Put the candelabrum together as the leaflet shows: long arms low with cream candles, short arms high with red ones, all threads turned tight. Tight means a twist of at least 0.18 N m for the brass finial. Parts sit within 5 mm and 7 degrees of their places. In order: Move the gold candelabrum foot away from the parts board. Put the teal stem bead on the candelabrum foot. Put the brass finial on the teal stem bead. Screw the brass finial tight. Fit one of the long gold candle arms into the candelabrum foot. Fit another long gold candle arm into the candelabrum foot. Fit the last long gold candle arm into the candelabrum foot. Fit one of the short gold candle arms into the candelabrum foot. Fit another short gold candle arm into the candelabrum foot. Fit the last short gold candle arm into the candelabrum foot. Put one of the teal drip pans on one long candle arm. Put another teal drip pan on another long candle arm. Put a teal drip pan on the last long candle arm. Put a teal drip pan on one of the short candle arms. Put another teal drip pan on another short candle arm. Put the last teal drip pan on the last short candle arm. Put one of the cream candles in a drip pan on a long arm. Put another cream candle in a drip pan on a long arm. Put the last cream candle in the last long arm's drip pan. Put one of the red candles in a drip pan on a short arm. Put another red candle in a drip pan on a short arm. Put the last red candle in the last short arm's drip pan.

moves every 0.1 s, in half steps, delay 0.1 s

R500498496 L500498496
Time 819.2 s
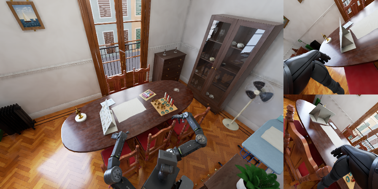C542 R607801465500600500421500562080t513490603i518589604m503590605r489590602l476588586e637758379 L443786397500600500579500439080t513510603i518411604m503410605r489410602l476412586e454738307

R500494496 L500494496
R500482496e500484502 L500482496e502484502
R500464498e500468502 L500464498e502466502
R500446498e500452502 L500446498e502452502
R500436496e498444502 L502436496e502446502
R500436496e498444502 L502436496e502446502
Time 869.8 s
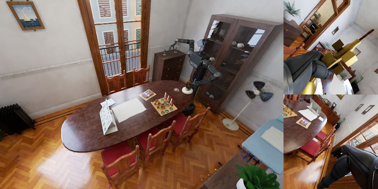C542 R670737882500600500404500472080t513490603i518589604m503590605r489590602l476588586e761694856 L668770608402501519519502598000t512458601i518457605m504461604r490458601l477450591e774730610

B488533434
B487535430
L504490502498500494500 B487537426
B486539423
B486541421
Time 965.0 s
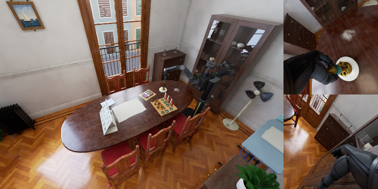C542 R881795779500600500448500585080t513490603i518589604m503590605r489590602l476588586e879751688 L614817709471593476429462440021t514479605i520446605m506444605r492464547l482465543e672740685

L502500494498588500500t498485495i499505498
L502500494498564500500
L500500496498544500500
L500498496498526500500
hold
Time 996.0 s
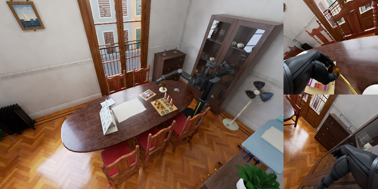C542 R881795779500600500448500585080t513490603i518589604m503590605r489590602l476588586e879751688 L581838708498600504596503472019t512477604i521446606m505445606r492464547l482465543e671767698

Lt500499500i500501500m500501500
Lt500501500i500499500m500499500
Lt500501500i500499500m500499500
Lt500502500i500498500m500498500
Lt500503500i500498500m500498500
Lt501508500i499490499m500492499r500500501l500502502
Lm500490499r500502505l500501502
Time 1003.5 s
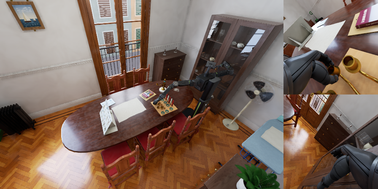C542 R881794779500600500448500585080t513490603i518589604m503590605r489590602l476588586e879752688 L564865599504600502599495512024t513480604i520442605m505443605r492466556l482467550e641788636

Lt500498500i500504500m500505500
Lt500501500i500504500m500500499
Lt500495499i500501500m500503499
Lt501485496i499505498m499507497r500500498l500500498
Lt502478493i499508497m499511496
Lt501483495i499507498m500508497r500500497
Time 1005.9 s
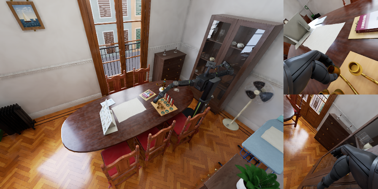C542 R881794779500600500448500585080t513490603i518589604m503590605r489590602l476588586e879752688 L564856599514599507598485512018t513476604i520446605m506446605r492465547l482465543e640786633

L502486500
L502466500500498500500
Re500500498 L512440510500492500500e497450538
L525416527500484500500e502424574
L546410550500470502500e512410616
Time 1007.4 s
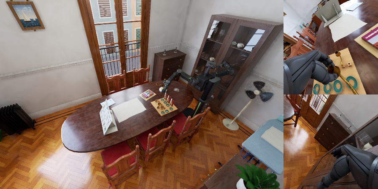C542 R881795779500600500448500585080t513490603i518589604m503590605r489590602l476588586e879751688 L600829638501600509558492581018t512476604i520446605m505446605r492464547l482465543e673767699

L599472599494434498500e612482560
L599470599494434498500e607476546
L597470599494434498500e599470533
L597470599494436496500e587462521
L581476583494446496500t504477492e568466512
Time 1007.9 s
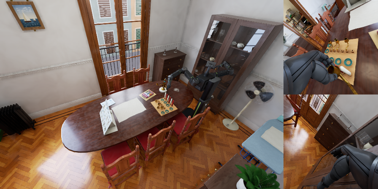C542 R881795779500600500448500585080t513490603i518589604m503590605r489590602l476588586e879752688 L621823659497600506514494599018t512476604i520446605m505446605r492464547l482465543e696761709

L550486552496466496500e540478505
Le514490500
hold
L500500498
hold
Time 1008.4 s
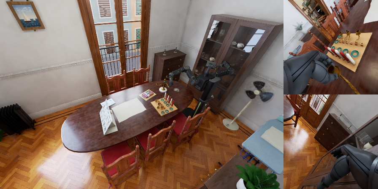C542 R881795779500600500448500585080t513490603i518589604m503590605r489590602l476588586e879752688 L629821668498600503495497600018t514477604i520446605m505446605r492464547l482465543e700759709

hold
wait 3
L498500496
hold
hold
hold
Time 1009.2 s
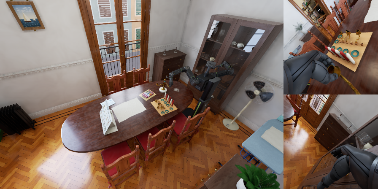C542 R881795779500600500448500585080t513490603i518589604m503590605r489590602l476588586e879752688 L629821668498600503495497600018t514477604i520446605m505446605r492464547l482465543e700759709

L500500496e498486496
Le492462486
Le487440476
Lt501477491e483430467
Le485440469
hold
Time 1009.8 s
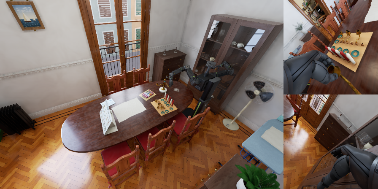C542 R881795779500600500448500585080t513490603i518589604m503590605r489590602l476588586e879752688 L629821668498600503495497600018t513476604i520446605m505446605r492464547l482465543e698748705

L498498498
hold
hold
hold
L514504510500490500500e506494500
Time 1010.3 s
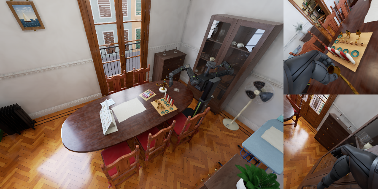C542 R881795779500600500448500585080t513490603i518589604m503590605r489590602l476588586e879752688 L629821668498600503495497600018t513476604i520446605m505446605r492464547l482465543e697746703

L529512527500480500500e510492500
L545526543500470500500e512492500
L550538548498468500500e506494498
L539544537498474500500e492494494
L523544521500484500500e486496494
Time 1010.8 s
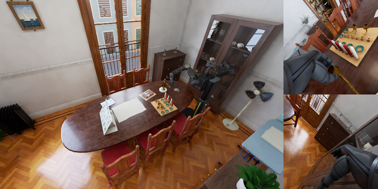C542 R881795779500600500448500585080t513490603i518589604m503590605r489590602l476588586e879752688 L637826676497600501477498597018t513476604i520446605m505446605r492464547l482465543e699745703

L508530506e484496493
L502516500e490498496
hold
hold
hold
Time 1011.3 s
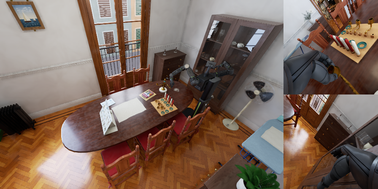C542 R881795779500600500448500585080t513490603i518589604m503590605r489590602l476588586e879752688 L638830677497600502474498596018t513476604i520446605m505446605r492464547l482465543e697745703

hold
L482502505500504498500e482500493
L466504513500506498500e464500487
L457508521e456500485
L463508523500504500500e462502487
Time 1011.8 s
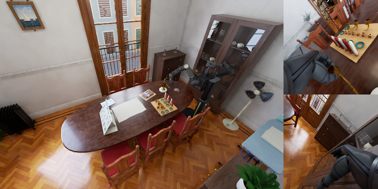C542 R881795779500600500448500585080t513490603i518589604m503590605r489590602l476588586e879752688 L634831679498600501476498597018t513476604i520446605m505446605r492464547l482465543e692745701

L477506517e476504493
Le490502496
hold
hold
hold
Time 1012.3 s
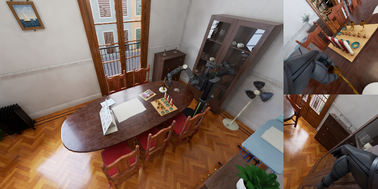C542 R881795779500600500448500585080t513490603i518589604m503590605r489590602l476588586e879752688 L632832681498600501477498597018t513476604i520446605m505446605r492464547l482465543e689745700

hold
L498502496
L498504496
L498508496
L498512496498498500500
L498512498496498500500
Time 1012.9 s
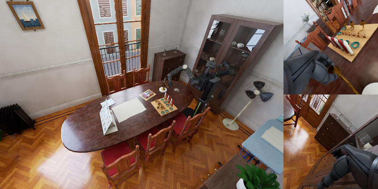C542 R881795779500600500448500585080t513490603i518589604m503590605r489590602l476588586e879752688 L631833681498600501477499597018t513476604i520446605m505446605r492464547l482465543e689746700

L498512500494500498500
hold
hold
hold
hold
L498506498494498496500
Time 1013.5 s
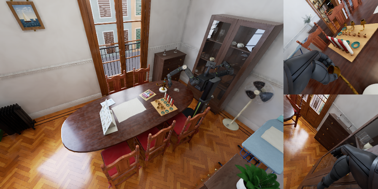C542 R881795779500600500448500585080t513490603i518589604m503590605r489590602l476588586e879752688 L631835681499600498477502597018t513476604i520446605m505446605r492464547l482465543e688749701

L498512500488498492500
L496516500486498492500
L498516498
L500514494500500500500
L502510492508500504500
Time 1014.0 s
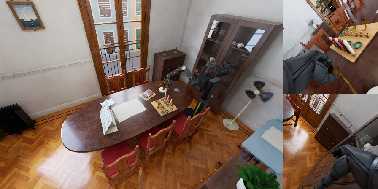C542 R881795779500600500448500585080t513490603i518589604m503590605r489590602l476588586e879752688 L631838681503600492476509597017t512476604i520446605m505445606r492464547l482465543e686754702

L502506494t503478492i498512496
L502502496506500504500
hold
hold
hold
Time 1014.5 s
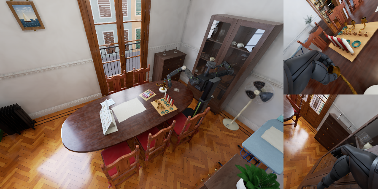C542 R881795779500600500448500585080t513490603i518589604m503590605r489590602l476588586e879752688 L631838681500600496476504597017t512476604i520446605m505446606r492464547l482465543e687752702

L498502496t503483495i498509497m500510496
Lt501494499i499503499m500503499
Lt500501500i500499500m500499500
Lt500501500m500499500
Lt500501500i500498500m500498500
L500498498t500502500i500498500m500498500
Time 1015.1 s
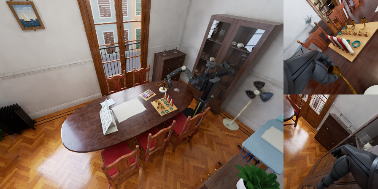C542 R881795779500600500448500585080t513490603i518589604m503590605r489590602l476588586e879752688 L631839681501600496476504597022t512478604i520444605m505443606r492464547l482465543e687753702

Lt500505500i500494500m500494499r500501501l500501501
Lt501508500i500492500m500492499r500502503l500500502
Li500494500r500501505l500501503
Lm500497500l501502503
Lt500501500r500500502l501502504
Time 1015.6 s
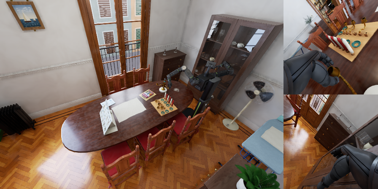C542 R881795779500600500448500585080t513490603i518589604m503590605r489590602l476588586e879752688 L631838681501600496476504597038t513486604i520436605m505435605r492466551l482466546e687752702

Lr500500502
L500496498l500500503
L498476498r500500502e502482494
L498454498r500500502
L500440496
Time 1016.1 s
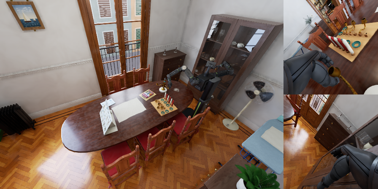C542 R881795779500600500448500585080t513490603i518589604m503590605r489590602l476588586e879752688 L631835681501600496476504597038t513486604i520435605m505435605r492466554l482467550e688750702

L500442496r500500501
L500460498
hold
L498494498
hold
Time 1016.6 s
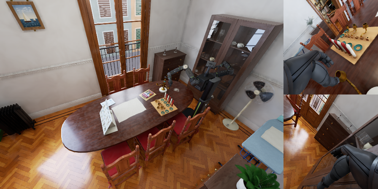C542 R881795779500600500448500585080t513490603i518589604m503590605r489590602l476588586e879752688 L631828681500600496476504597038t513486604i520435605m505435605r492466555l482467550e690746701

hold
hold
L489504476500508498500t500501500i500499500m500499500
L476508453502518496500e490508500
L457514421502532496500e480510495
L443520396504542496500e470512491
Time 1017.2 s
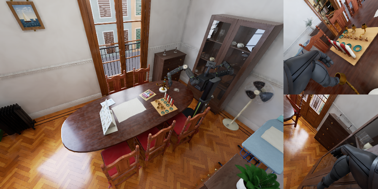C542 R881795779500600500448500585080t513490603i518589604m503590605r489590602l476588586e879752688 L629828677502600496482504598039t513487604i520435605m505434605r492466555l482467550e688747701

L434522380504550496500e457510483
L430524372504554494500e443508472
L428524368502556494500e435512468
L426524368502556494500e431520464
L426524368500556496500e425526458
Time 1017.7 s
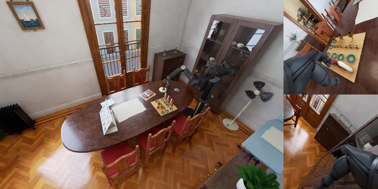C542 R881795779500600500448500585080t513490603i518589604m503590605r489590602l476588586e879752688 L615833652506600499518500598040t513487604i520435605m505434605r492466555l482467550e676749695

L426524368500556496500e420522443
L428524366500556496500e414516425
L428524366500556496500e413504403
L426524364498556496500e414498381
L426524366498556496500e419492361
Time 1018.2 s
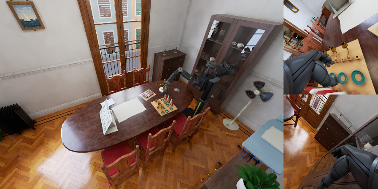C542 R881795779500600500448500585080t513490603i518589604m503590605r489590602l476588586e879752688 L599839625510599497556497583040t513487604i520435605m505434605r492466555l482467550e658752678

L428526366496556498500e427490340
L428526366496556498500e440492322
L430526368496556498500e454504312
L430526370496556496500e468522315
L434532376496554496500e480544329
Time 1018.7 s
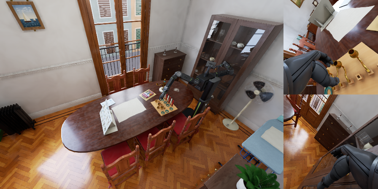C542 R881795779500600500448500585080t513490603i518589604m503590605r489590602l476588586e879752688 L584844598512599490584495554040t513487604i520435605m505434605r492466555l482467550e645752643

L440540388498548498500e487566353
L459546421498534500500
L476546453498520502500
L491532480
L496516494
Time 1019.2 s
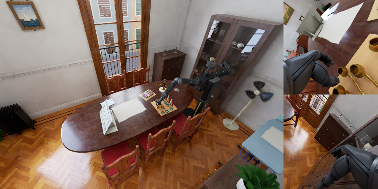C542 R881794778500600500448500585080t513490603i518589604m503590605r489590602l476588586e879752688 L574852580511598486595494530040t513487604i520435605m505434605r492466555l482467550e643764623

hold
hold
hold
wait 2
L502500502
L502500504
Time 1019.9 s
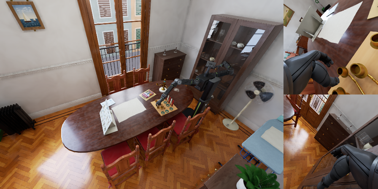C542 R881794779500600500448500585080t513490603i518589604m503590605r489590602l476588586e879752688 L574854579510598485595495530040t513487604i520435605m505434605r492466555l482467550e643765622

hold
hold
hold
L500514500
L498530500
L498542498
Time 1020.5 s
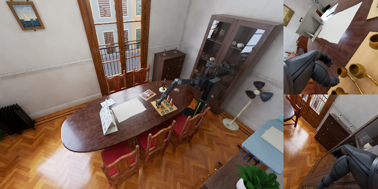C542 R881794779500600500448500585080t513490603i518589604m503590605r489590602l476588586e879752688 L574855580510598485595495530040t513487604i520435605m505434605r492466555l482467550e643766622

L498546500502502502500
L500542500
L500536500
L500522500500500500500
L500510500
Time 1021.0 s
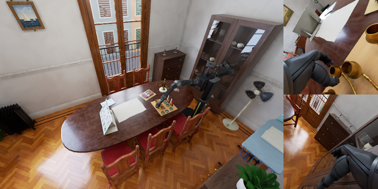C542 R881794778500600500448500585080t513490603i518589604m503590605r489590602l476588586e879752688 L573864580509599486596495529040t513487604i520435605m505434605r492466555l482467550e642773620

hold
hold
hold
Lt500495500i500505500m500505500
hold
Lt500495500m500505500
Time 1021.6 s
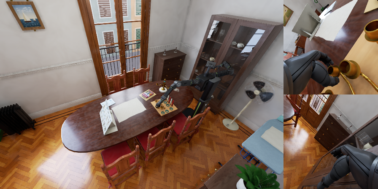C542 R881794779500600500448500585080t513490603i518589604m503590605r489590602l476588586e879752688 L573865580510599486596495529033t513484604i520438605m505438605r492466555l482467550e642774620

Lt500496500i500504500m500505500
Lt500496500i500504500m500505500
Lt500496500i500504500m500505500
Lt500496500i500504500m500505500
Lt500496500i500504500m500505500
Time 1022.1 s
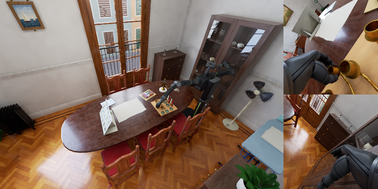C542 R881794779500600500448500585080t513490603i518589604m503590605r489590602l476588586e879752688 L573865580510599486596495529021t513478605i520444605m505445606r492466555l482467550e642774620

Lt500501500i500504500m501500500
Lt500492498i499503499m500504498
Lt501483495i499506498m500509496r500500498l500500498
Lt502479493i499508497m499511495l501500498
Lt502484495i499507498m500508497r500500498
Lt502484495i499507498m500509497r500500498l501500498
Lr500500498
Lr500500498l500500498
hold
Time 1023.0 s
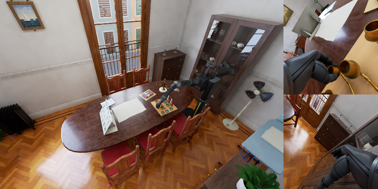C542 R881794779500600500448500585080t513490603i518589604m503590605r489590602l476588586e879752688 L573865580510599486596495529018t513477604i520446605m505446605r492466550l482467546e642774620

Lr500500498l500500498
hold
L500492498504500492500
L498486498509500484500r499499498l500499498
L498474498509500482500e497514520
L498464500506500488500e495502520
L500458500e497484516
